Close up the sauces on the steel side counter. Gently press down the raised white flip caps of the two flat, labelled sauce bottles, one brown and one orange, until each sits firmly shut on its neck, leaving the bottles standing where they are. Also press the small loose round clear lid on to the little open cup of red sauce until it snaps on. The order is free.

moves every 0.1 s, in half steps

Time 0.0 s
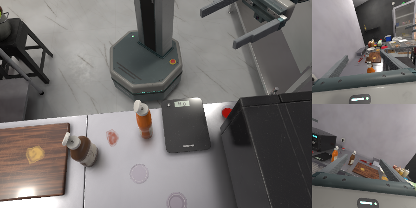C565 R377614418524507403405480475128e368669543 L534606354412507454455512588128e582646456

R500498504 L500498504500500500484
L486504496502496498500
L462516485508490494460
L433532470514480490474
L409546460520474486474
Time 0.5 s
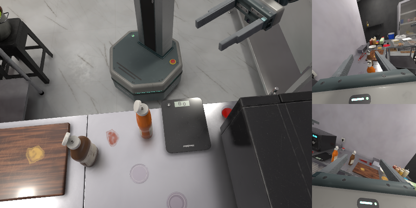C565 R377614418524507403405480475128e368669543 L527610350415513448449509586072e582646456

L395554454522468484500
L389556450524466483477
L389558452524466483500e505482448
L389560452524468483481e486492424
L391562454524468485500
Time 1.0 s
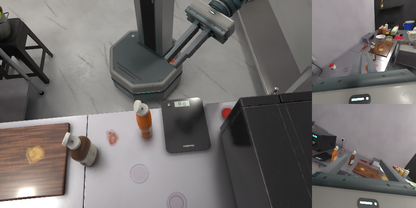C565 R377614418524507403405480475128e368669542 L503623338433534434431501572018e583643449

L393564452522468482489
L397568454522466482500
L401572456522468482495
L411570462520470486500
L427564468516476488500
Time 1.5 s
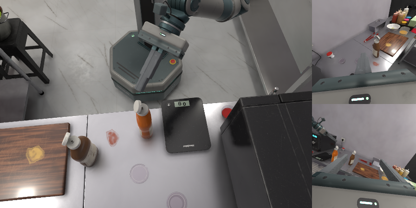C565 R377614418524507403405480475128e368669543 L482639328454552428416500554000e568648426

L446552481512482492500
L466536489508488494500
L480520496
L492508500502498498500
hold
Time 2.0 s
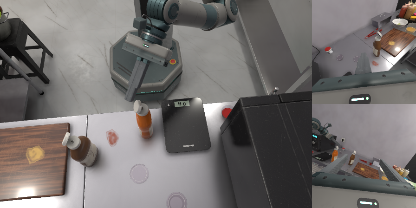C565 R377614418524507403405480475128e368669543 L475646325461558428412500548000e557652420

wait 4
L502496504
hold
hold
L500496504
hold
hold
L506506504
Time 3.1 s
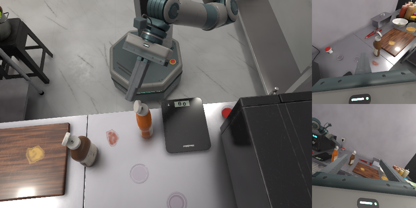C565 R377614418524507403405480475128e368669543 L476646325461558428412500548000e557652420

L512516506
L520524506
L526526507
L528528507
L528528505
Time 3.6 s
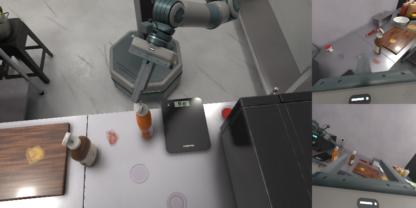C565 R377614418524507403405480475128e368669543 L480651326461558428412500548000e561653425

L524530501
L520530494
L512532492
L504530494
L498526498
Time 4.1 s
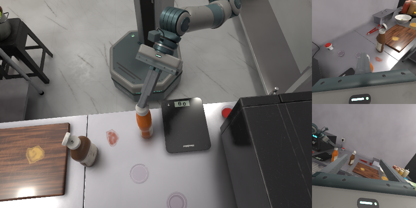C565 R377614418524507403405480475128e368669543 L483657325461557428412500548000e562654430

L498530500
hold
hold
hold
L504534502
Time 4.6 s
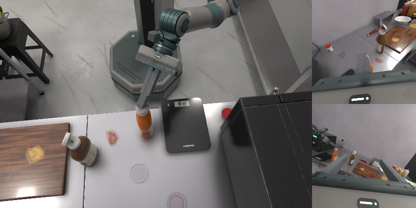C565 R377614418524507403405480475128e368669543 L483657324460554426412501548000e562655431

L504536502
L504540502
hold
hold
hold
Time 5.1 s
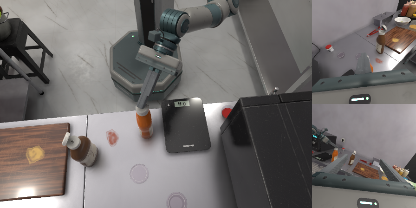C565 R377614419524507403405480475128e368669543 L483657325460553426412501548000e561656432

L504544502
L504548502
L502548502
L502550502
hold
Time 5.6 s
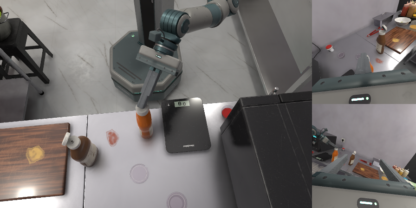C565 R377614419524507403405480475128e368669543 L483657325460553425412501548000e561656433

hold
L502524500
L502494500
L496452498e507466440
L486410494
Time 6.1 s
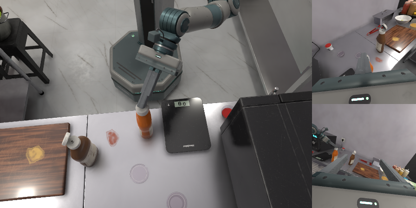C565 R377614418524507403405480475128e368669542 L483656324461557427412500548000e562654429

L462386491502502498500
L436394489500506500500
L404424480500512502500
L385454473498516502500
L373478471498520502500
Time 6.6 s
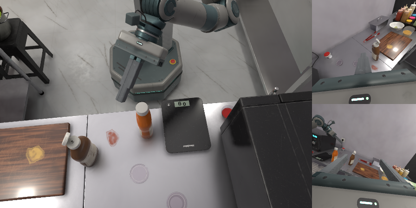C565 R377614418524507403405480475128e368669542 L468637320457557430415500552000e554646409

L369490471496522502500
L369496471496522504500
L371506469496520504500
L375518463496518504500
L383528457496516504500
